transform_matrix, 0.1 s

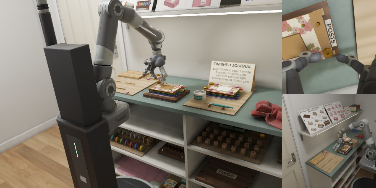R 552 -2 900, 2 6 -100, 33 94 6, 37, tips 0 -31 157, 30 125 156, 0 29 160, -30 125 156. Base. Camera -722 -909 1435, 71 60 -37, 61 -79 -11
matrix: -0.942 0.334 0.021 0.552 0.335 0.940 0.058 -0.002 -0.001 0.062 -0.998 0.900; gripper: 0.037; thumb: 0.000 -0.031 0.157; index: 0.030 0.125 0.156; middle: 0.000 0.029 0.160; ring: -0.030 0.125 0.156
base: 0.000 0.000 0.000

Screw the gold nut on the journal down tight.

matrix: -0.941 0.338 0.021 0.553 0.339 0.939 0.058 -0.002 -0.001 0.062 -0.998 0.893; thumb: 0.000 -0.031 0.158; index: 0.030 0.126 0.156
